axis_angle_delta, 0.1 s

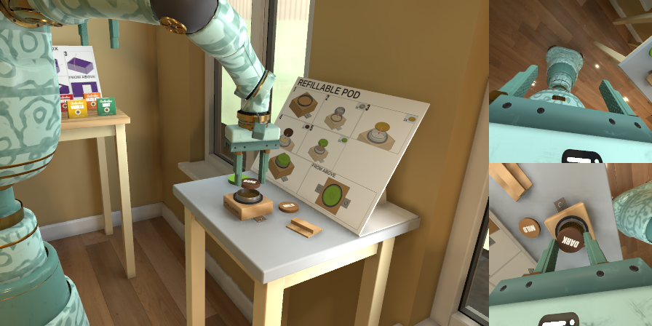R 289 -536 77, -1 1 -100, -77 64 1, 46. L 349 -7 339, 0 0 -100, 0 -100 0, 110. Base. Camera -412 -922 403, 82 47 -34, 51 -86 3

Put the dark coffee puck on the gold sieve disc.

right position: 0.0 0.0 -0.3; rotation: -0.95 -0.32 -0.01 0.1; gripper: 4.2
left position: 0.0 0.0 0.0
base: 0.0 0.0 0.0
